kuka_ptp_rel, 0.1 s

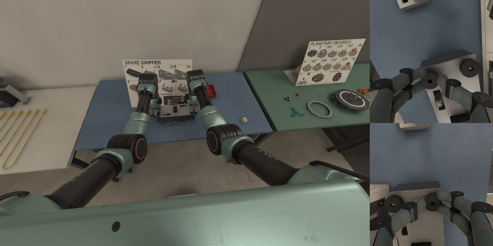R joints 44 -15 52 -11 -96 -170, 622 -104 897, 0 0 -100, -100 3 0, 15, tips 0 -16 144, 12 16 146, -12 15 146. L joints 43 -14 53 -11 -96 169, 621 106 895, 0 0 -100, 94 -33 0, 15, tips 0 16 144, 12 -15 146, -12 -16 146. Torso joints 781. Base. Camera 126 -6 1530, 54 -5 -84, -10 -100 0

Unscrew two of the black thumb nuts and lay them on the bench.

R: PTP_REL {A1 0.05, A2 0.03, A3 -0.07, A4 0.05, A5 -0.03, A6 0.17}
R: GRIP(0.3)
R: SET_thumb({thumb_x 0.0, thumb_y -4.3, thumb_z 3.6})
R: SET_index({index_x 0.0, index_y 3.8, index_z 2.3})
R: SET_middle({middle_x 0.0, middle_y 4.2, middle_z 2.9})
L: PTP_REL {A1 0.05, A2 0.02, A3 0.02, A4 0.03, A5 -0.13, A6 -0.19}
L: GRIP(0.0)
L: SET_thumb({thumb_x 0.0, thumb_y 4.0, thumb_z 2.5})
L: SET_index({index_x 0.0, index_y -3.0, index_z 1.5})
L: SET_middle({middle_x 0.0, middle_y -3.5, middle_z 1.5})
